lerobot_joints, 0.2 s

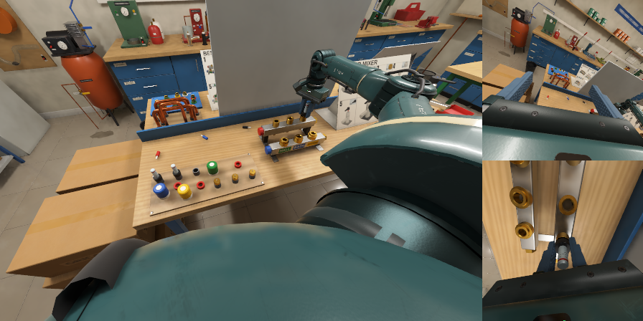R joints 70 71 -70 53 -96 88 -111, 439 -634 114, 0 0 -100, 100 4 0, 26. L joints 69 45 -7 137 67 -96 -127, 406 194 509, 88 -42 -23, -36 -90 25, 110. Torso joints 483. Base. Head -35 50. Camera 93 -45 519, 53 -37 -76, -58 -82 0
{"right_j1.pos": 70.2, "right_j2.pos": 71.3, "right_j3.pos": -69.5, "right_j4.pos": 53.3, "right_j5.pos": -96.1, "right_j6.pos": 87.5, "right_j7.pos": -111.1, "right_grip.pos": 23, "left_j1.pos": 69.1, "left_j2.pos": 45.1, "left_j3.pos": -7.4, "left_j4.pos": 137.1, "left_j5.pos": 66.9, "left_j6.pos": -96.0, "left_j7.pos": -127.4, "left_grip.pos": 100, "t1.pos": 483.4, "forward.pos": 0.0, "left.pos": 0.0, "turn_left.pos": 0.0, "pan.pos": -35.2, "tilt.pos": 49.5}

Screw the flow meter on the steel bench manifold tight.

{"right_j1.pos": 69.3, "right_j2.pos": 71.8, "right_j3.pos": -68.4, "right_j4.pos": 53.9, "right_j5.pos": -95.9, "right_j6.pos": 87.5, "right_j7.pos": -83.6, "right_grip.pos": 14, "left_j1.pos": 69.1, "left_j2.pos": 45.1, "left_j3.pos": -7.4, "left_j4.pos": 137.2, "left_j5.pos": 66.9, "left_j6.pos": -96.0, "left_j7.pos": -127.4, "left_grip.pos": 100, "t1.pos": 483.4, "forward.pos": -0.1, "left.pos": 0.0, "turn_left.pos": 0.0, "pan.pos": -35.0, "tilt.pos": 49.4}
